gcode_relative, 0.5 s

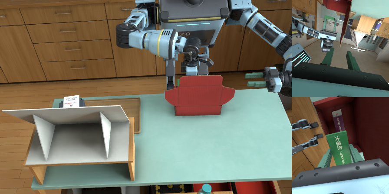R 506 -50 140, 0 -1 -100, 100 -5 0, 54. L 601 191 227, -4 -100 1, 100 -4 0, 40. Base. Camera 1599 -212 1184, -70 -3 -72, 1 100 -6

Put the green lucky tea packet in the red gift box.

T1 G91 G1 X11.6 Y31.0 Z-28.5 A0.2 B0.0 C0.7 S44.7
